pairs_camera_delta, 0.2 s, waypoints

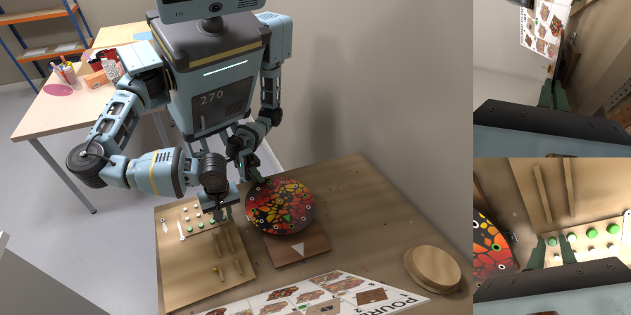R -42 184 765, 9 72 69, -95 28 -17, 28. L 83 83 848, 44 59 -67, 7 72 69, 6. Base. Camera 685, -8 -72 -69

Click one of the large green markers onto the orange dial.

R: position x=+0 y=+0 z=-3 rotation rx=-0.1 ry=+0.1 rz=+0.4 grip=+1 | L: position x=-1 y=+0 z=+0 rotation rx=+0.0 ry=-0.4 rz=+0.0 grip=-6 | base forward=+0 left=+0 turn_left=+0.0
